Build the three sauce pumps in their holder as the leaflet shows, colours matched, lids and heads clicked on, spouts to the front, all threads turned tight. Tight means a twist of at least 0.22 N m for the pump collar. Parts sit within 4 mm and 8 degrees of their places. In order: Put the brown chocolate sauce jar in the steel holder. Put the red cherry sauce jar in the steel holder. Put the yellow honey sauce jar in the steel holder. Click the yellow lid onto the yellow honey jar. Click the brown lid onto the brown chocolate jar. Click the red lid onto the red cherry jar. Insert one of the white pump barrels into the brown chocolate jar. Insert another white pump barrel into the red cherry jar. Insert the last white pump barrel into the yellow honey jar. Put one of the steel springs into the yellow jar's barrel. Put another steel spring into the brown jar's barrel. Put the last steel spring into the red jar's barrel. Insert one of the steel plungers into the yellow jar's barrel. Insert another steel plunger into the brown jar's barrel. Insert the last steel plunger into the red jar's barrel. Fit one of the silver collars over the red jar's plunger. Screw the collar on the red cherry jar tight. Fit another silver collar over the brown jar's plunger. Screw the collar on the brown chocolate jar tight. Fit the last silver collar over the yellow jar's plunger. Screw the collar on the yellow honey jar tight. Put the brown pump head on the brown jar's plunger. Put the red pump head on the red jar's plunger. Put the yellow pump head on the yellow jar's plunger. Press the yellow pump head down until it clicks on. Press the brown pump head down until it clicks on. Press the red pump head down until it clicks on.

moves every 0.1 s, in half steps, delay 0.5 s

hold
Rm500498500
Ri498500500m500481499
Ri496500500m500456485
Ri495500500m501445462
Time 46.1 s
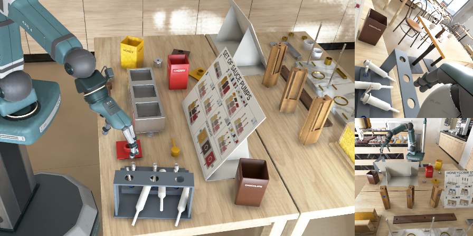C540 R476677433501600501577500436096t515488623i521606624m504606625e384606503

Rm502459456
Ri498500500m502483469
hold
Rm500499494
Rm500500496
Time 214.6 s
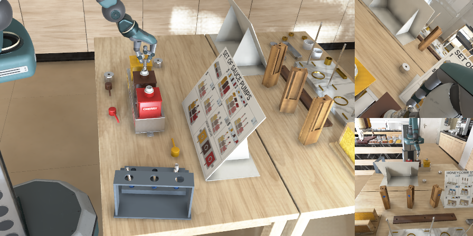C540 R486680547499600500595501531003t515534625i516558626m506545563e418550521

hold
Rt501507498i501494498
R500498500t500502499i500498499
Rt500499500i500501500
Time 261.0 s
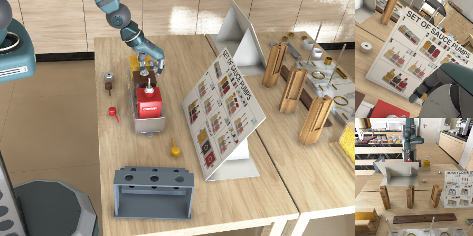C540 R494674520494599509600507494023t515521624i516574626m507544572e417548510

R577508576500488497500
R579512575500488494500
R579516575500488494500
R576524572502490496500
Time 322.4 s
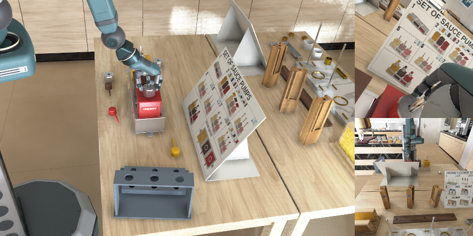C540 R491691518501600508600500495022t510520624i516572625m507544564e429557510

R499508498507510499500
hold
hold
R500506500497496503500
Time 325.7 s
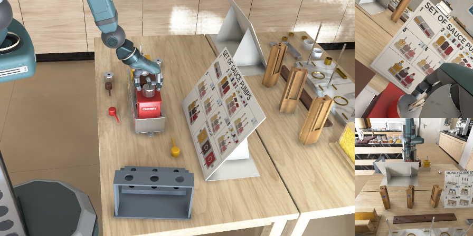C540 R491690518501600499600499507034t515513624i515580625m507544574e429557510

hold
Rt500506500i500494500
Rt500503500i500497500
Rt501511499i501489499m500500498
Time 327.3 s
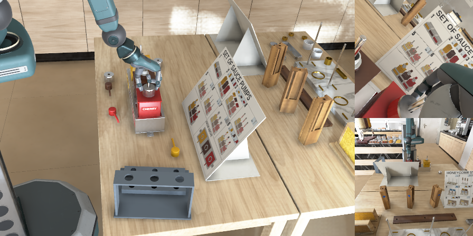C540 R491690518502600492598500517023t515520624i516573625m506544568e429556511

R498510494516524500500
R498510494517524499500
R498512494517524499500t511527493
R498512494517524499500
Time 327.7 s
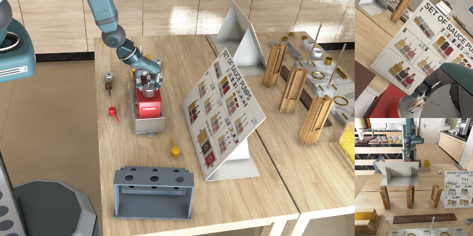C540 R491690518500600502600500503023t511520624i516572625m507544564e429557510

R498512494516522500500
R498512494514518498500t514527493
R499510496509512498500
hold
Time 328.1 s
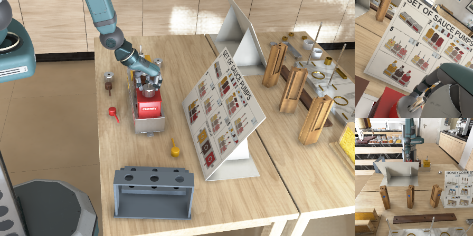C540 R491690518503599514599499487023t509521623i518573625m506545563e429557509

Rt516526493i501474492
hold
hold
R502508499496496501500
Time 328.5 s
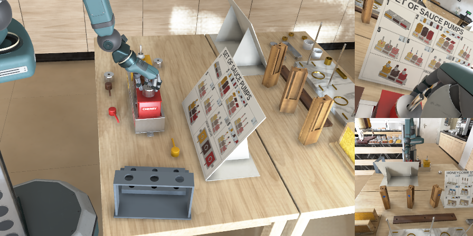C540 R491690517506597523597500474022t509522623i517573625m506545563e430557509

R502508499491492502500t517527493
R503506500491490502500
R503506500491490502500t512520495i501481495
Rt503507499i500493499
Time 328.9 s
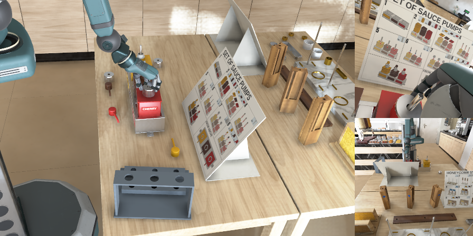C540 R491690517507597523596500473022t510521623i517573625m506545563e430557509

Rt498499500i500501500
Rt499497500i501503500
Rt500496500i501505500
Rt502493500i500507500m500499505
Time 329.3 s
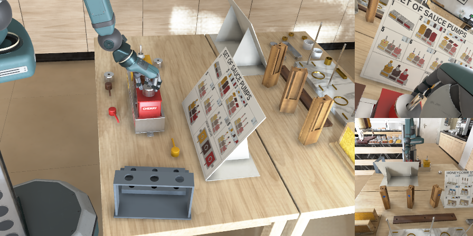C540 R491690518504598518598500480023t512521624i516573625m506545563e429557509

Rt503494500i499506500m500499506
Rt503497500i499502500m500500506
Rm500500506
Rt501500501m500499505
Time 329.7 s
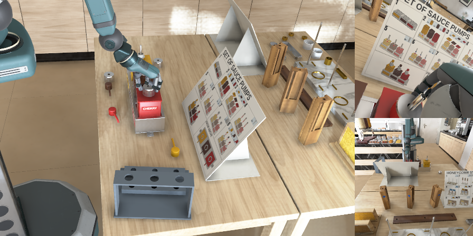C540 R491691518503598517598500482027t511518624i516576625m506545563e430557509

Rm500499504
hold
hold
R500500500496494501500t501501500
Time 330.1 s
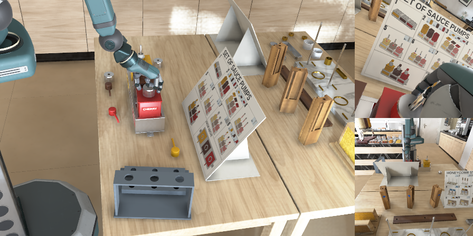C540 R491691517503598517598500482035t514512624i515581625m506544569e430558509

R500498500490488501500
R500498503487484500500
R501496504487482500500
R501496504487482500500
R501498502486482499500
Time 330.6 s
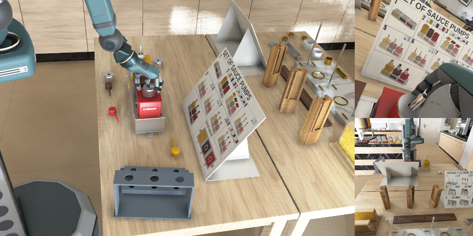C540 R491691517503598517598500481035t514512625i515581625m506543574e430557509

R500498503486482499500
R500498503487482500500
R500498503487482500500
R500498503487482500500
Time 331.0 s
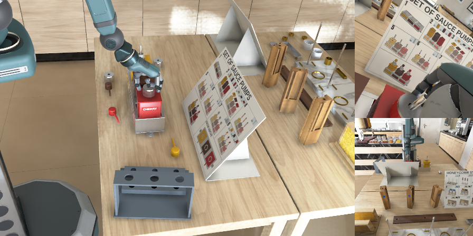C540 R491691517501600510600499492034t515513624i515581625m506543574e429557509

R500498503489482499500
R500498503490486501500
R500498500494492500500
hold
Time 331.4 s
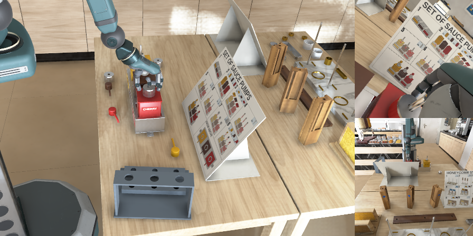C540 R491690517501600501600499505034t515513624i515581625m506543574e429557510

R500500500
Rt500506500i500494500
Rt500502500i500497500
Rt501511499i501489499m500500498
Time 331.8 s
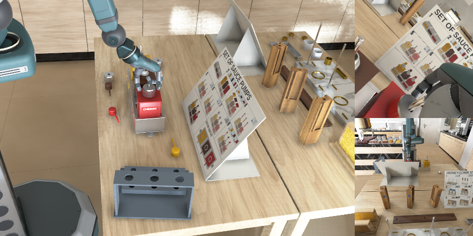C540 R491690518502600492598500517034t515513624i515581625m506543574e428556510

Rt501520496i502480496m500500497
Rt502528493i503474493m500500497
Rm500500497
Rt502527493i503474493m500500497
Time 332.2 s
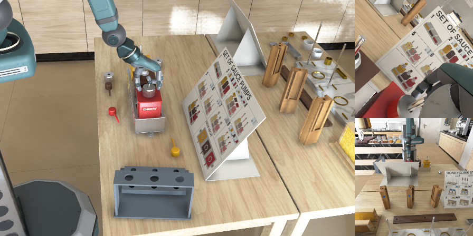C540 R491690518502600492598500519032t515514624i515579625m506543574e428556510

R500506500m500500497
R500512500501502502500t502523494i502477494m500500497
R499512498507510502500t501520495i501481495m500500497
R499510498511516504500t502523494i502478494m500500497
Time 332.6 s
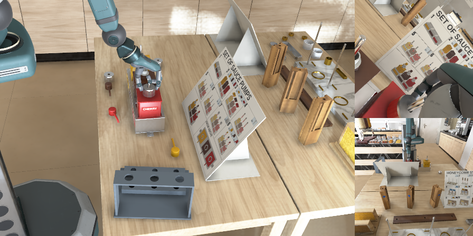C540 R491690518502600492598500518022t516521624i516573625m506543571e428556510

R500510497513520502500t503526493i502476493m500500497
R499510496515522503500t505527493i503475493m500500497
R499510496517524501500m500501498
R498510494517524501500t508527493
